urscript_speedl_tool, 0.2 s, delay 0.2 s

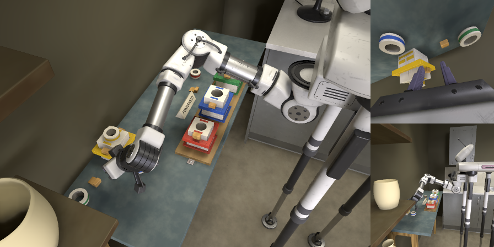R -231 735 501, -55 72 41, -64 -6 -77, 40. Base. Camera 830, 0 74 67, 100 0 0

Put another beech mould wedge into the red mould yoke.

speedl(in_tool([0.045, 0.041, 0.085, -0.03, -0.03, -0.06]), a=5)
rq_move(163)
set_base([0.000, 0.000, 0.00])
